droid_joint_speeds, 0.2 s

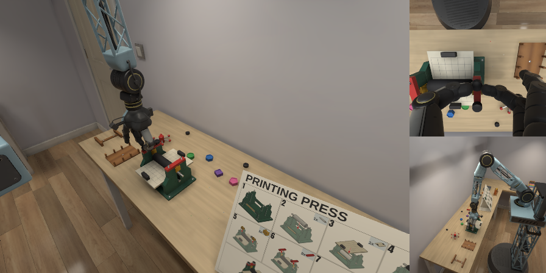R joints -12 47 -2 127 13 6 -81, 536 87 145, 0 0 -100, 19 98 0, 16, tips 0 -22 158, 30 97 175, 0 17 160, -30 96 175. Torso joints 750. Base. Camera 148 -519 640, 66 50 -56, 58 -81 -3

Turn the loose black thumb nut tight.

[-0.13, 0.01, -0.16, -0.01, 1.07, 0.07, 1.20, 0.99, 0.000, 0.000, 0.000, 0.000, -0.005, 0.003, 0.000, 0.000, 0.000, 0.000, -0.005, 0.003, -0.001, 0.000, 0.000, 0.00]
